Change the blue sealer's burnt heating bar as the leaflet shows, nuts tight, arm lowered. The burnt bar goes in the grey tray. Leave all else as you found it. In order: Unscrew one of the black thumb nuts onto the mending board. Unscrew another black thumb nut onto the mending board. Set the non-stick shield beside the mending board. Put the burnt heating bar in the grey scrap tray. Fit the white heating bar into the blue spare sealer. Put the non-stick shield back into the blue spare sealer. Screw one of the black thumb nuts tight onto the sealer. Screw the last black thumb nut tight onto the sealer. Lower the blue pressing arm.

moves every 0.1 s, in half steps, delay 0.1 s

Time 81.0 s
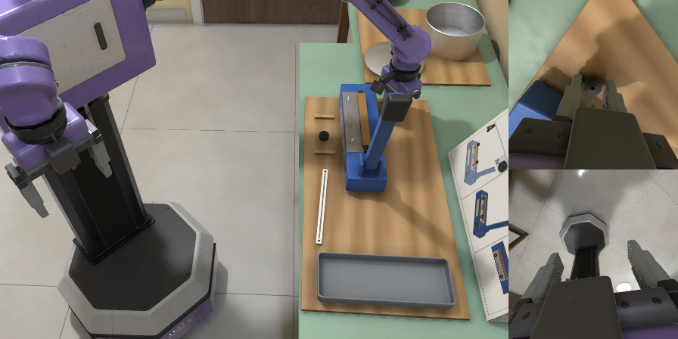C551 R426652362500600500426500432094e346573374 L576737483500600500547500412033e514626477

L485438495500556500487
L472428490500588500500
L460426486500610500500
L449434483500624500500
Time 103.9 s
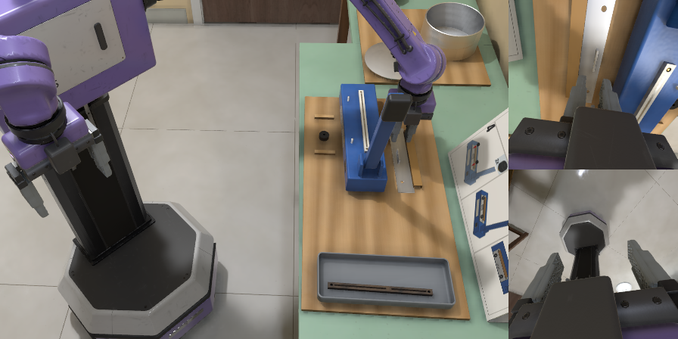C551 R426652362500600500426500432094e346574374 L574727453500600500400500504022e514622484

L499512489
L499524478
L500536468
L501542466
L500542477
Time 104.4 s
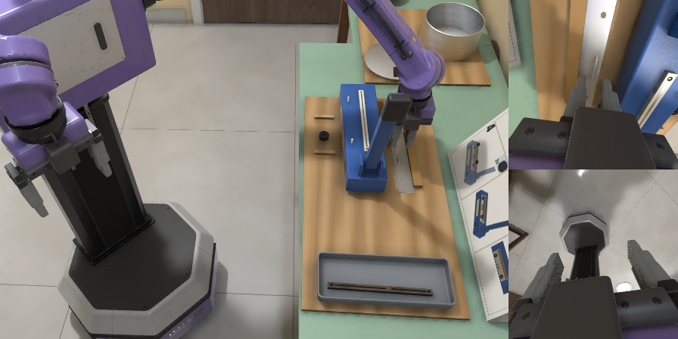C551 R426652362500600500426500432094e346574374 L574730451500600500400500504022e515624482

L498540487
L499530496
L499522497
L500514500
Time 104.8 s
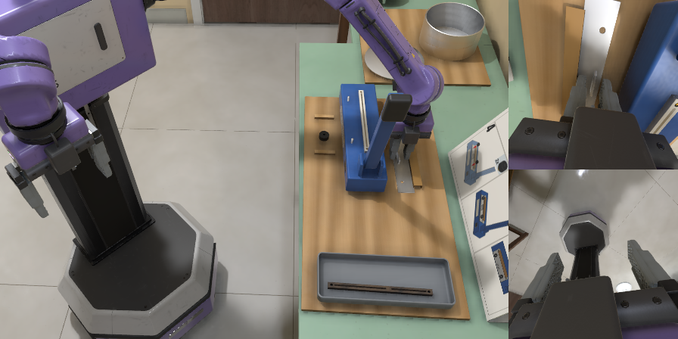C551 R426652362500600500426500432094e346574374 L574736448500600500400500504022e515630478

hold
hold
hold
L500500500500498500478
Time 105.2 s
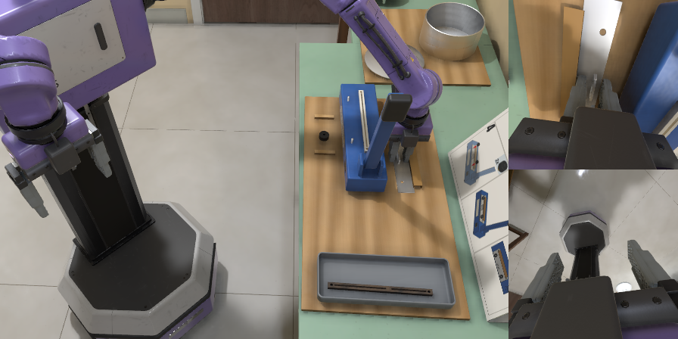C551 R426652362500600500426500432094e346574374 L574738448500600500400500504022e515631478

hold
L500500500
hold
L500498500
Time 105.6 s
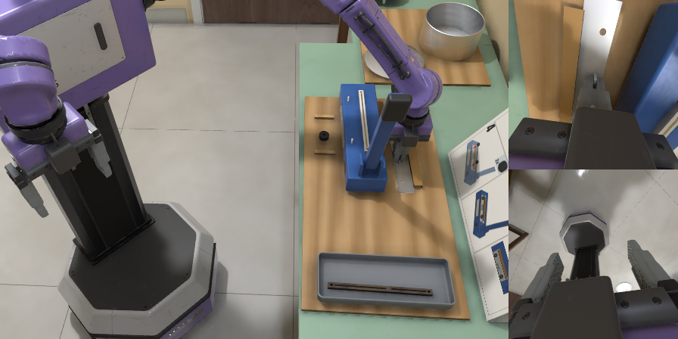C551 R426652362500600500426500432094e346574374 L574738448500600500400500504003e515631478

L500486500
L499472504
L495450521
L488434542
L469420566500502500500
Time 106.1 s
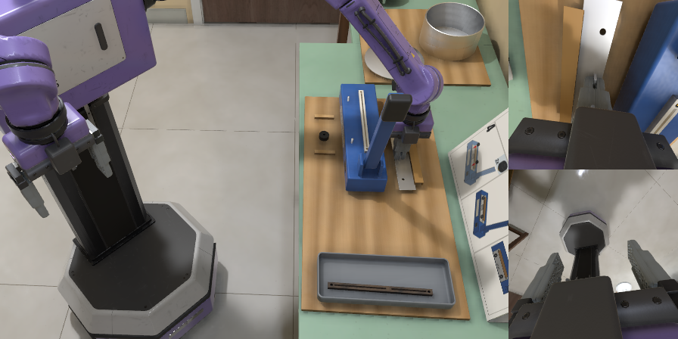C551 R426652362500600500426500432094e346574374 L574735449500600500400500504003e515628479

L446416577
L415426575
L391442564e455398577
L384466549e455416557
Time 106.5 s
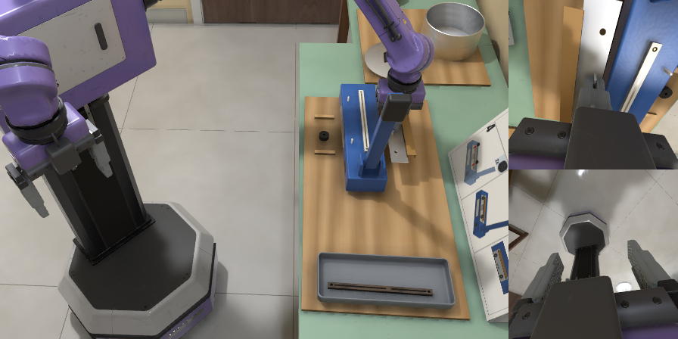C551 R426652362500600500426500432094e346574374 L567722459501600500400501504003e511612491

L389484534501502503500
L413498521
L439502513
L466502507
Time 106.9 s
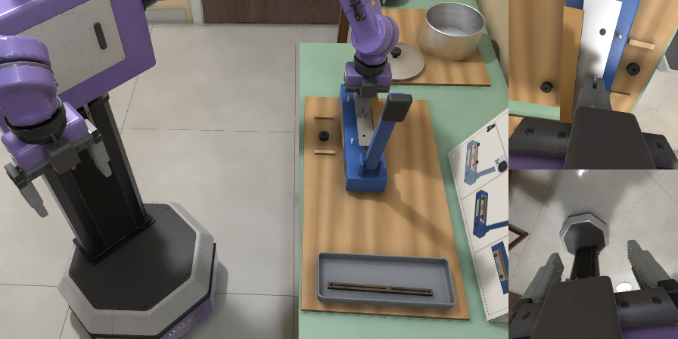C551 R426652362500600500426500432094e346573374 L550718466500600500400500505003e505600498

hold
hold
L498498499
hold
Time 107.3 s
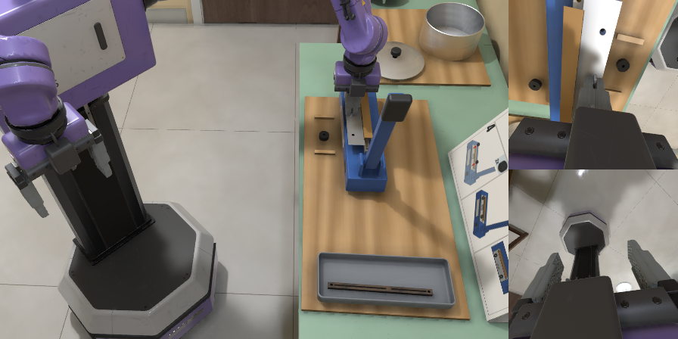C551 R426652362500600500426500432094e346573374 L546718467500600500400500505003e503598498

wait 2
L500504500
L500510500
L498516499
L498518499
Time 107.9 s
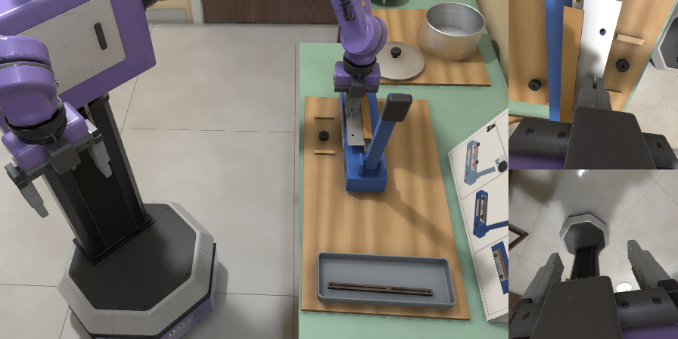C551 R426652362500600500426500432094e346573374 L546719467500600500400500505003e504598498

L500520500
L500520500
L500520500
L500518500
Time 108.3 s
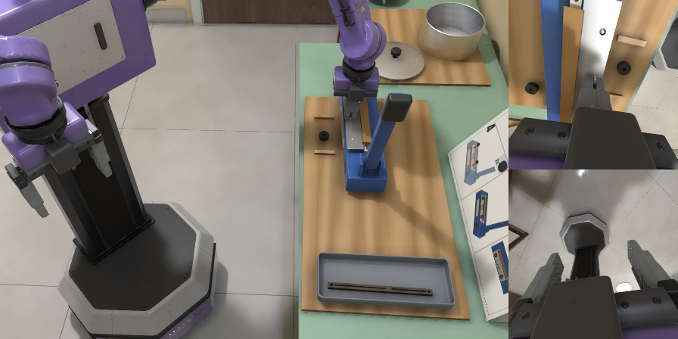C551 R426652362500600500426500432094e346573374 L546722467500600500400500505003e505600497

L500512500
hold
hold
hold
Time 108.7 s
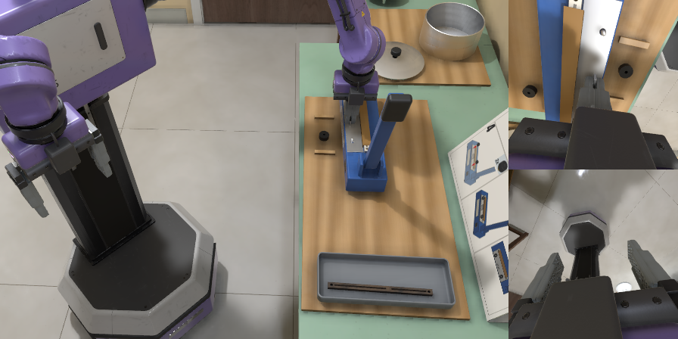C551 R426652362500600500426500432094e346573374 L546724467500600500400500505003e506602496

hold
hold
L500502500500500500515
hold
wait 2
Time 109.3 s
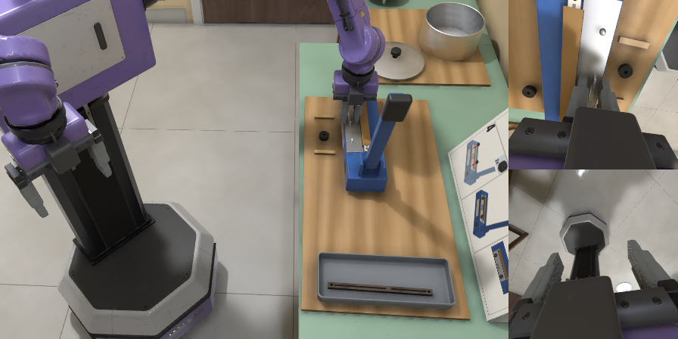C551 R426652362500600500426500432094e346573374 L546725467500600500400500505018e506602496

L500496500
L498484499
L501468503500494500500
L511460506500468500500
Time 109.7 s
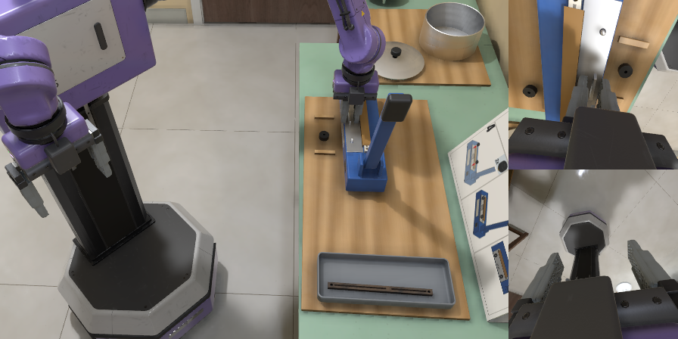C551 R426652362500600500426500432094e346573374 L546724467500600500400500505018e506601497

L525460515500438500518
L543466523500404500500
L557472530500382500500
L567482533500370500500
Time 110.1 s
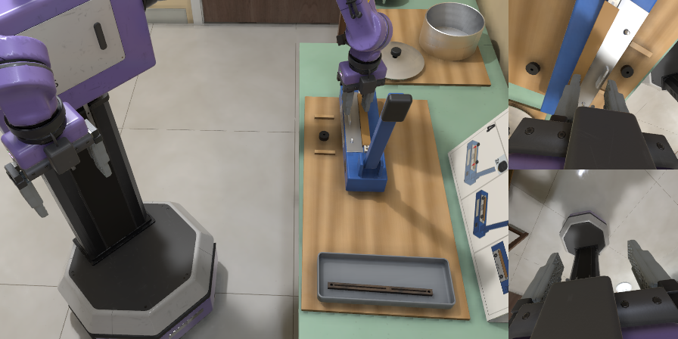C551 R426652362500600500426500432094e346573374 L550717469500600500405500470036e504598496

L568490536500366500500
L570500537500364500500
L570510537500364500500
L570522537501364498500e527548469
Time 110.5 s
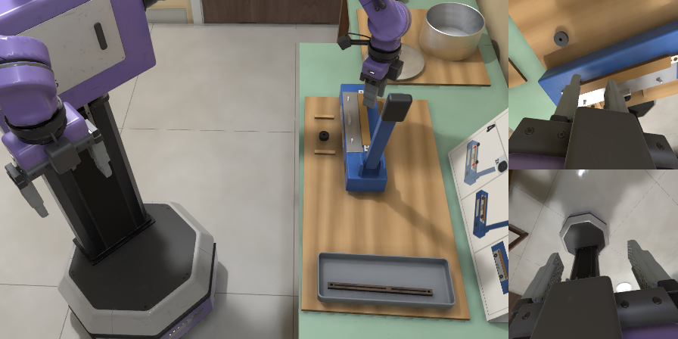C551 R426652362500600500426500432094e346573374 L561716475500600500451500413036e505599490

L569534534501366498500
L561548531501376498500
L552556528500388500500
L539552522501414498500
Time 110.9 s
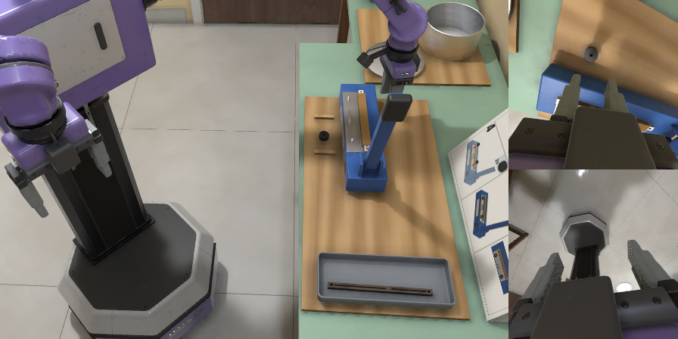C551 R426652362500600500426500432094e346573374 L572722480500600500522500403036e510608485

L525540515501440498500
L515524507501468498500
hold
L502504501
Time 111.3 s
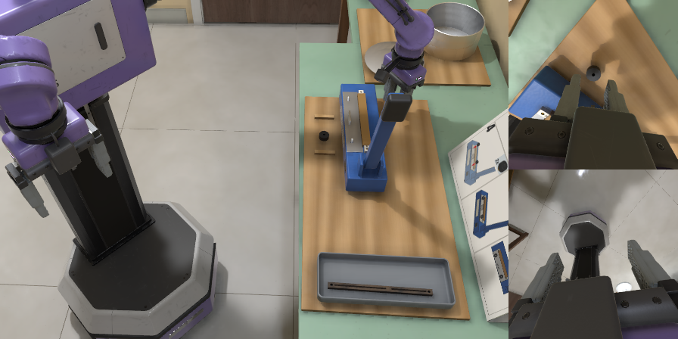C551 R426652362500600500426500432094e346573374 L576728483500600500553501415036e513617482

hold
hold
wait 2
L500514500
L499528502
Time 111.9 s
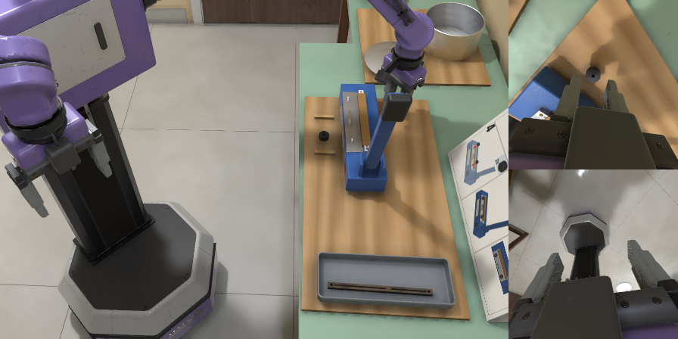C551 R426652362500600500426500432094e346573374 L576728483500600500554500416036e513618482

L499540502
L499544502
L501536498498502499500
L500526500
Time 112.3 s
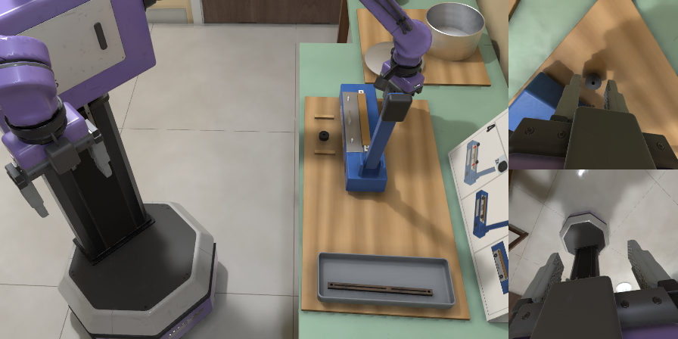C551 R426652362500600500426500432094e346573374 L576734483500600501554501416036e514622482

L500514500
L500508500500500500464
hold
hold
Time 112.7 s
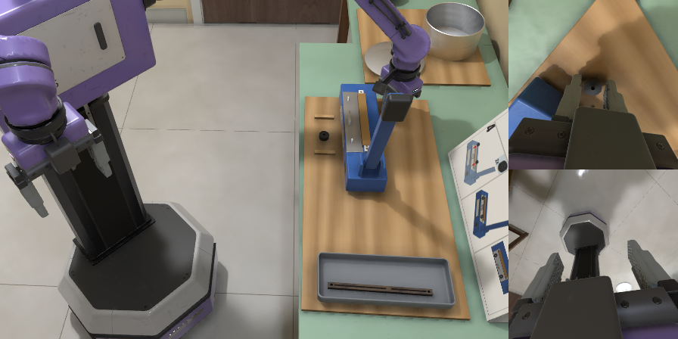C551 R426652362500600500426500432094e346573374 L576737483500600500553500415023e515624482

hold
L500500500
L500490500
L498478499500496500500
L496450501500478500500
L489422501500454500500
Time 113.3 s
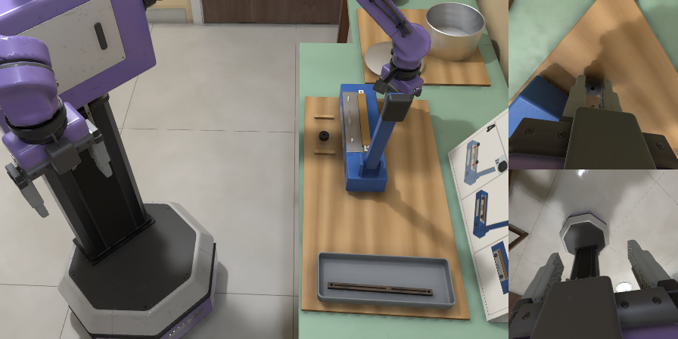C551 R426652362500600500426500432094e346573374 L576735483500600500554500416023e515624482

L477398500500422500500
L464386500500396500500
L446394503500378500500
L431408504501368503500
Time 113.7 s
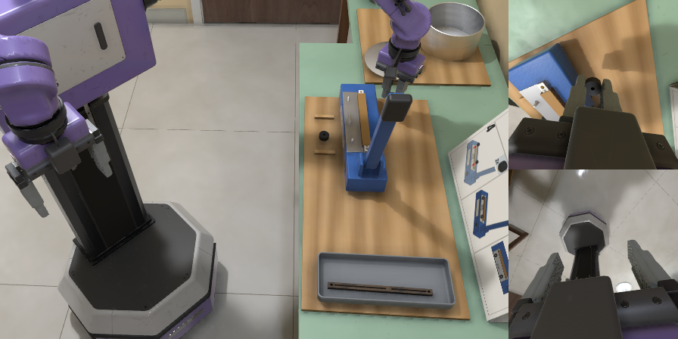C551 R426652362500600500426500432094e346573374 L572720483501600500584499446023e510611480

L418436506501362503500
L410462505499360502500
L407490506499366502500
L411506506500380500500
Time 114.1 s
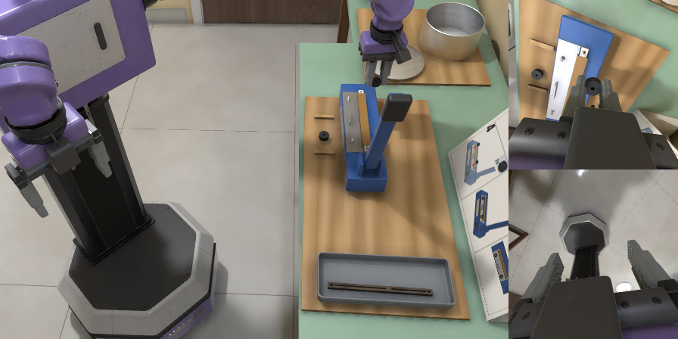C551 R426652362500600500426500432094e346573374 L559710484500600500598500519023e501597472

L427516505502406501500
L448516503502434501500
L470510502
L487506502499484502500
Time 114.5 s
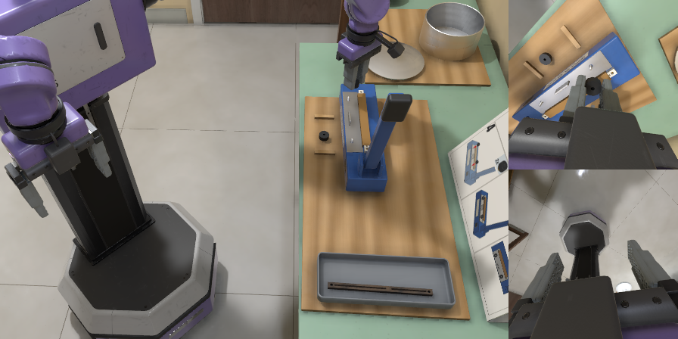C551 R426652362500600500426500432094e346573374 L548712484500600500576499565023e496594466

hold
hold
hold
L498512499
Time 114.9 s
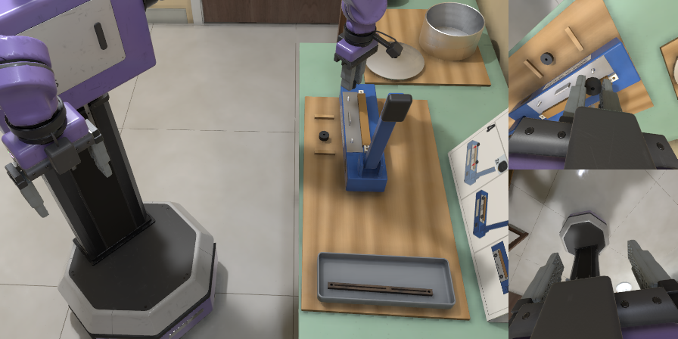C551 R426652362500600500426500432094e346573374 L547712484500600500574500568023e496594465

L496526501
L497538501
L497542501
L500536500
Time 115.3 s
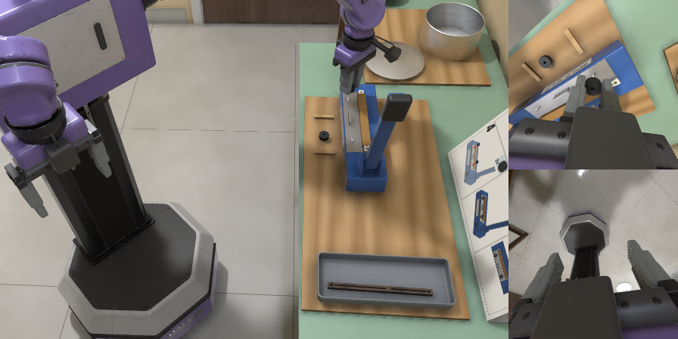C551 R426652362500600500426500432094e346573374 L547716484499600500574500568023e497595466

L500528500
L500522500
L500518500501508498500
L500514500501546498500
